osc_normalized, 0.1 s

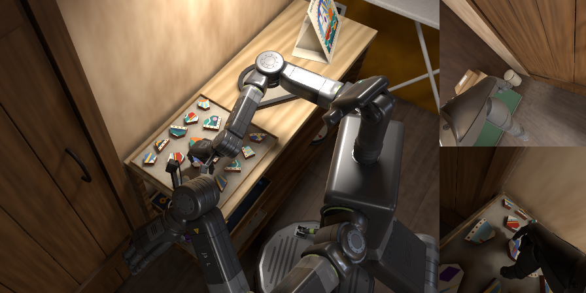R 513 -22 46, -1 0 -100, 96 -29 -1, 46, tips 15 6 125, 15 89 126, 6 44 74, -10 40 66, -21 39 60. L 447 398 363, 0 -1 -100, -76 -65 1, 96, tips 15 12 123, 21 -106 124, 4 -106 125, -13 -107 122, -28 -104 102. Base. Camera 189 665 1240, 20 -54 -82, -95 -33 -1

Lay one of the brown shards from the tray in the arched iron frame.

[0.024, -0.031, 0.003, 0.005, -0.003, 0.021, 0.05, 0.000, 0.000, 0.000, 0.000, 0.000, 0.000, 0.000, 0.000, 0.000, 0.000, 0.000, 0.000, 0.000, 0.000, 0.000, 0.000, 0.000, 0.000, 0.000, 0.000, 0.000, -1.00, 0.000, 0.000, 0.000, 0.000, 0.000, 0.000, 0.000, 0.000, 0.000, 0.000, 0.000, 0.000, 0.000, 0.000, 0.000, 0.000, 0.000, 0.000]
